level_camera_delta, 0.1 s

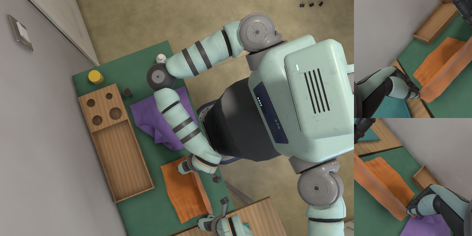R 45 1048 -64, 23 97 9, -91 24 -34, 0, tips 10 37 105, 14 43 105, 5 38 53. L 113 1049 -248, 23 97 9, 91 -24 34, 0, tips 9 -34 105, 14 -41 105, 5 -38 53. Base. Camera 1165, 0 99 11, 100 0 0

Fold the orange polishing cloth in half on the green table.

R473516490503500491501t504515495i503486494m500500500 L474516490503500491500t504484495i502512494m500500500 B500500500
